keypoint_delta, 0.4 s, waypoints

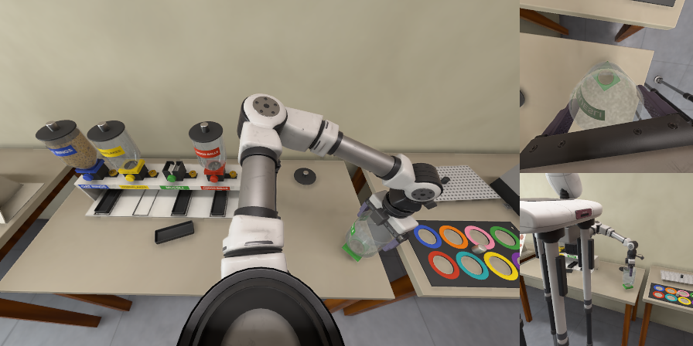R 341 553 262, -1 100 -1, 33 -1 -94, 103. Base. Head 1 49. Camera 731, 0 75 66, 100 0 0

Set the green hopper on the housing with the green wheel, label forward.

R353433525455500465547500535 B500500500
